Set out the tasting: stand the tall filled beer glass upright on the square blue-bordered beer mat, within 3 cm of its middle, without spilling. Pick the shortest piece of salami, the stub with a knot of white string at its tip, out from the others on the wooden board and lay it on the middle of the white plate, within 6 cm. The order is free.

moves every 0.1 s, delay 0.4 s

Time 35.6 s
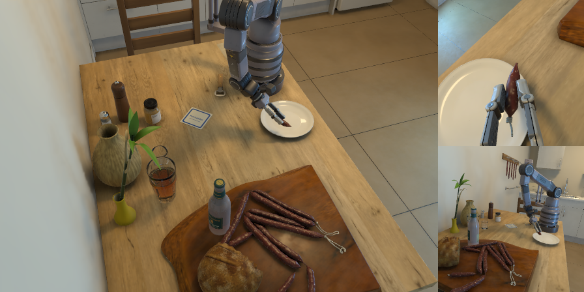C548 R560737497574563475468499405016

R503522509500495500500
R501521503
R500514501
hold
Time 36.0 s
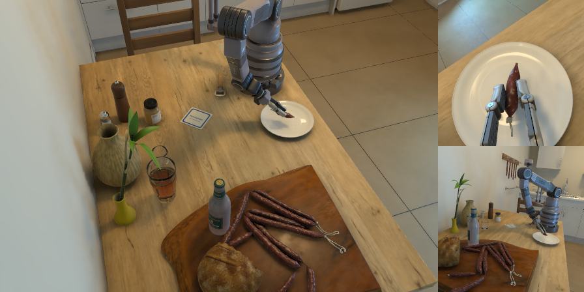C548 R563743508577563490487500401016

hold
hold
hold
R500501500
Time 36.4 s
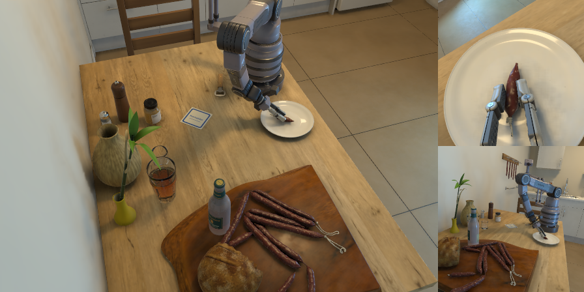C548 R564749509577563491489500401016

R500503499
R500505499
R500500500
hold
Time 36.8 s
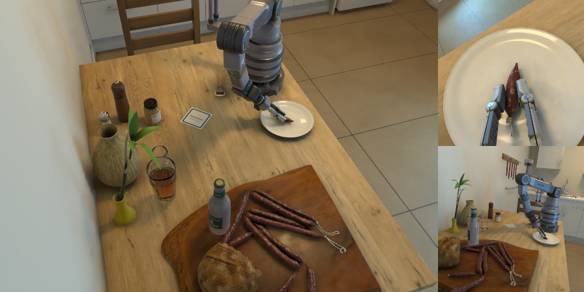C548 R563749509577563491489500401016

hold
hold
hold
hold
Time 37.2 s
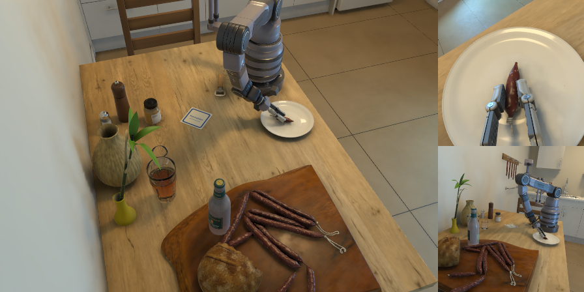C548 R563750509577563491489500401016

R500500500500500500524
hold
hold
hold
